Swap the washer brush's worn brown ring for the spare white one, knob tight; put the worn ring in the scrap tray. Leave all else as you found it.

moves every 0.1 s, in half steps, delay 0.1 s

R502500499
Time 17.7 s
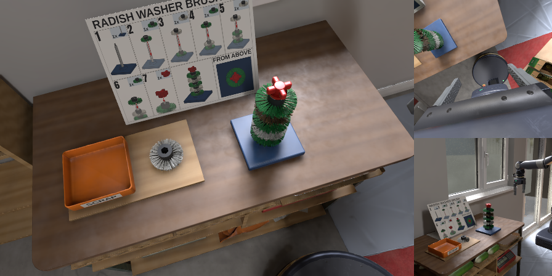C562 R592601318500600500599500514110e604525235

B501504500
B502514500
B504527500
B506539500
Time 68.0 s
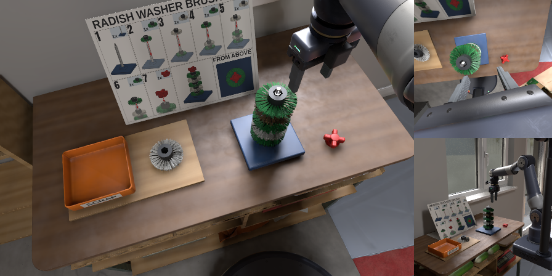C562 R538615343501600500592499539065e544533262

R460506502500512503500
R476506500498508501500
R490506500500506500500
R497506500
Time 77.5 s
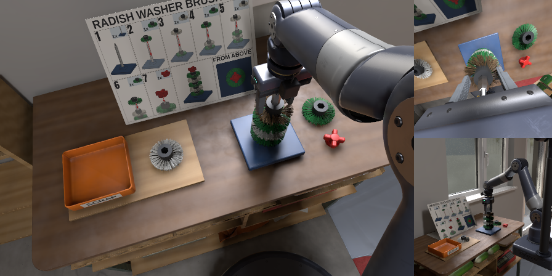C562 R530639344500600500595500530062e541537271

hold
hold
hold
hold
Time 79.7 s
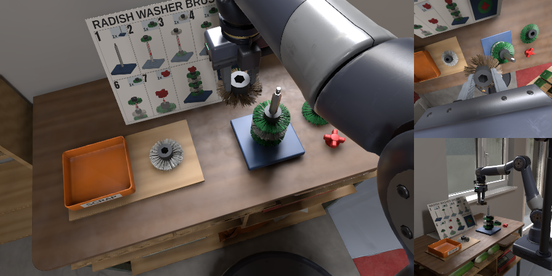C562 R502611338501600500595499530039e532533260

R394504476
R392506475
R394508473
R394512473
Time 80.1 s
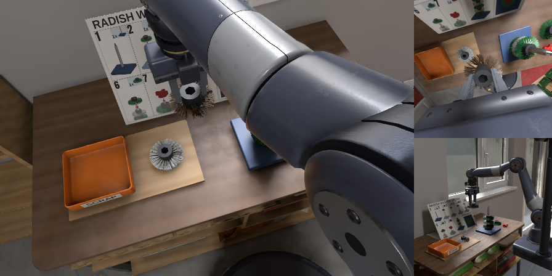C562 R479612332501600500595499530039e523536262

R394514473
R395518475
R396522477
R398528475
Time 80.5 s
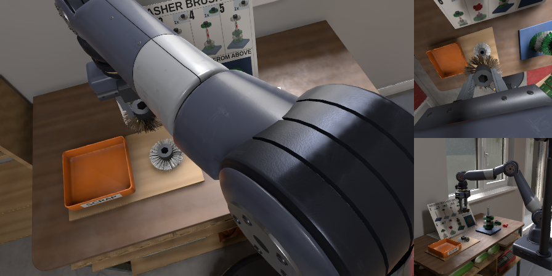C562 R456616327501600500595499530039e510543265

R398534475
R401542476
R406550477
R413558479
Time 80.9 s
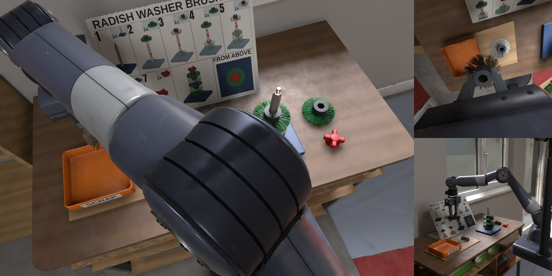C562 R433624322501600500595499530039e496554268

R423568482
R434582484
R448590486
R467584492
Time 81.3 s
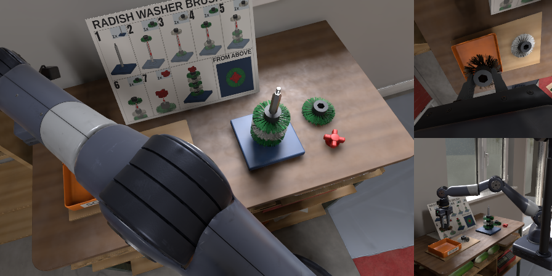C562 R417641318501600500595499530039e484568270

R482572496
R493548498
R499530498501500502500
R502514499
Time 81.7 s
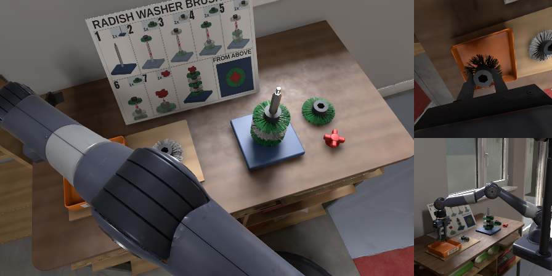C562 R413655317501600500595500530039e481573271

R503506498
hold
hold
hold
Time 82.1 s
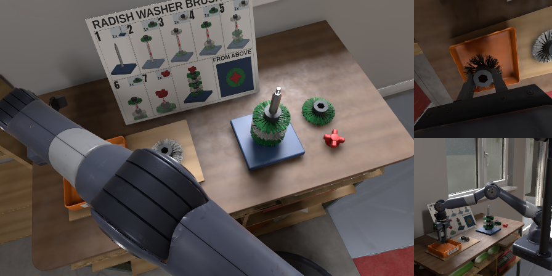C562 R413657317500600500595500530039e481573271

hold
hold
R503496500
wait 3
R502512499
R502528499
R503538498
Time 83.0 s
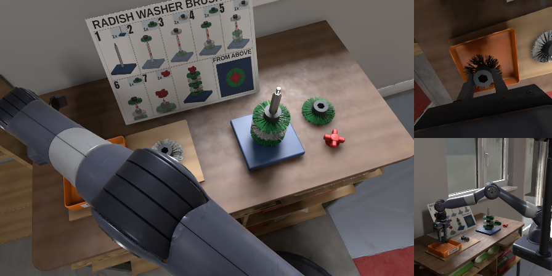C562 R413658317500600500595500530039e480575271

R504540499
R504540499
R503538500
R502526499
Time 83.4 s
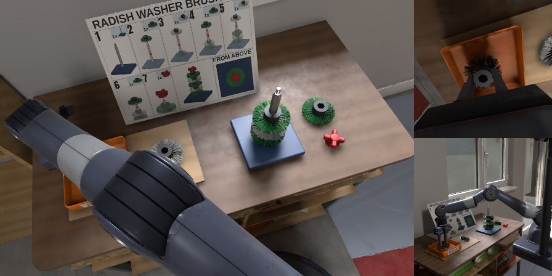C562 R414667317500600500595500530039e479578272

R502516499
R502506499
R502504499500500500523
hold
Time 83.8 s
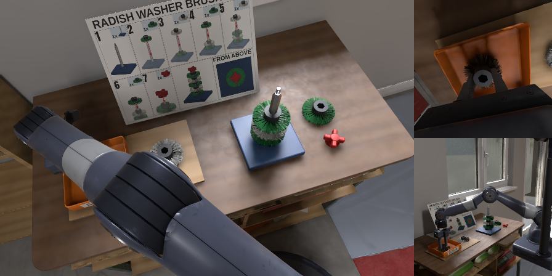C562 R414671317500600500595500530039e479579273

hold
hold
hold
hold
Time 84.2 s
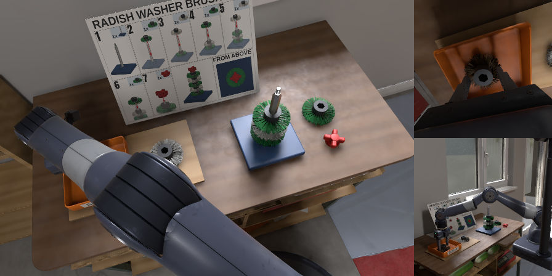C562 R414671317500600500595500530062e479579273

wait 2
R503482498
R503464498
R510448500
R518444504
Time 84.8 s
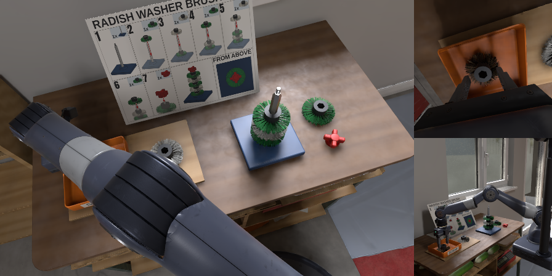C562 R414665317500600500595500530062e480576272

R539452509
R559464514
R581478520
R595492525
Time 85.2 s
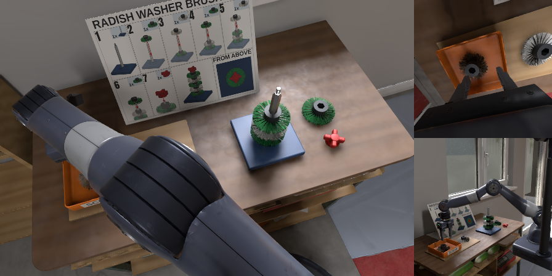C562 R426657320500600500595500530062e488565272

R603498526
R603498526
R599500524
R594504523
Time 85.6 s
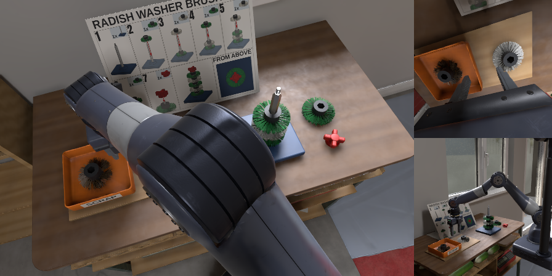C562 R447657326500600500596500530062e500555274

R579510519
R559514516
R536516508
R518514504
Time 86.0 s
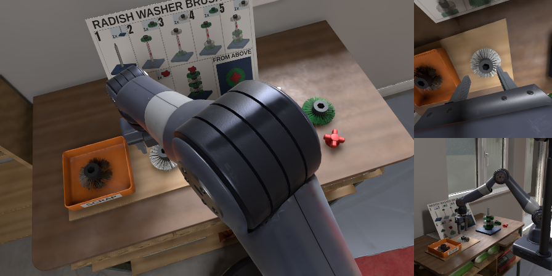C562 R460660330500600500596500530062e506553276

R508510501
R504506499
hold
hold
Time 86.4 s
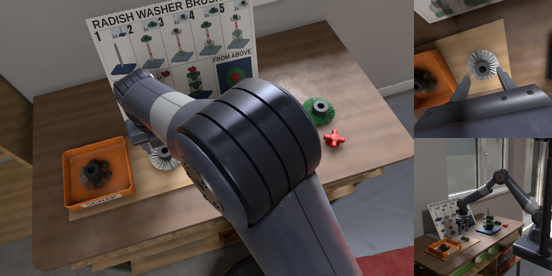C562 R461662330500600500596500530062e505553277

hold
R502512499
R501528502
R501536502
R501534502
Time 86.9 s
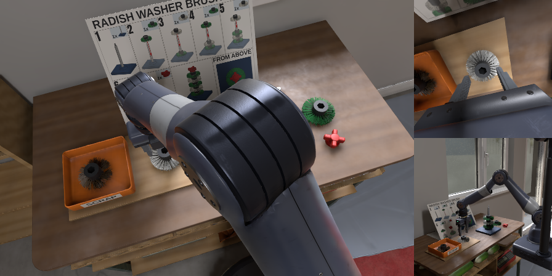C562 R461666330500600500596500530062e504556278

R502528499
R502516499
R502508499
R502504499
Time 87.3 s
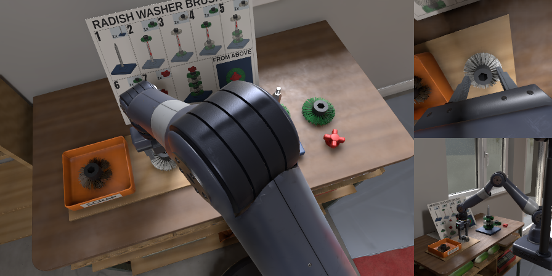C562 R461672331500600500596500530062e503558280

hold
hold
R502498499500500500466
hold
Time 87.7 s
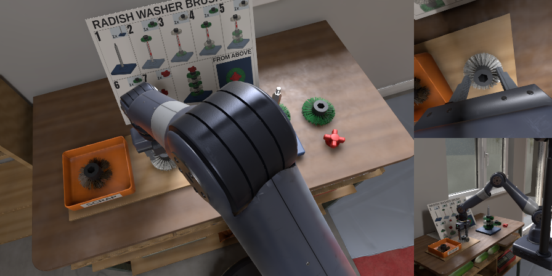C562 R461672331500600500596500530061e503559280

hold
hold
hold
hold
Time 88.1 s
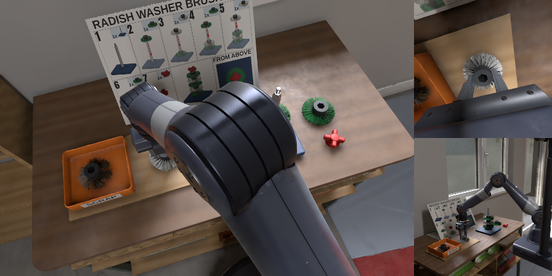C562 R461672331500600500596500530039e503559280

hold
hold
R503478500
R504456499
R503432498
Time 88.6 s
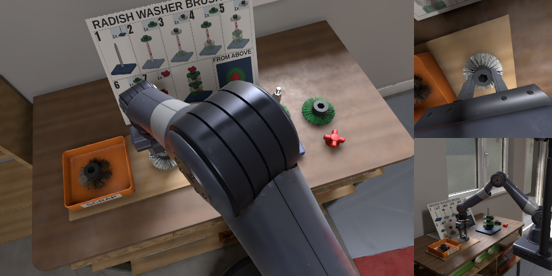C562 R461668331500600500596500530039e504556279

R503416498
R510400500
R518390501
R530388503
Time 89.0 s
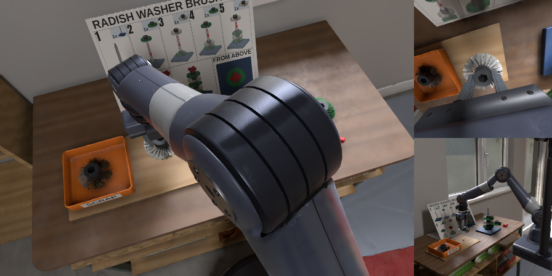C562 R463648331500600500595500530039e510548273

R538392505
R553404508
R567410510
R581424513
